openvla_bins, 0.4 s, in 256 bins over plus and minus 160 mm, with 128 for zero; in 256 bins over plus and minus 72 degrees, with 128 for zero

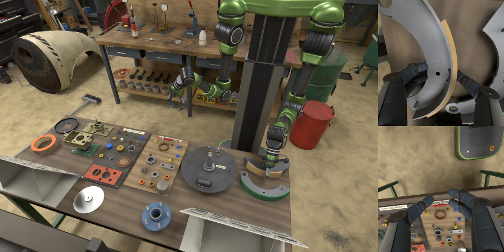R -72 -118 1344, 1 74 68, 95 21 -24, 27, tips 0 -23 145, 12 22 147, -12 22 147. L 405 236 1164, 4 66 75, -26 73 -63, 46, tips 0 31 145, 12 -31 147, -12 -32 146. Base. Camera 998, -1 -73 -68

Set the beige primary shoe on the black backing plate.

128 128 128 128 128 128 56 128 128 128 128 128 128 128 128 128 133 116 79 128 109 110 62 128 128 128 128 128 128 128 128 128 128 128 128
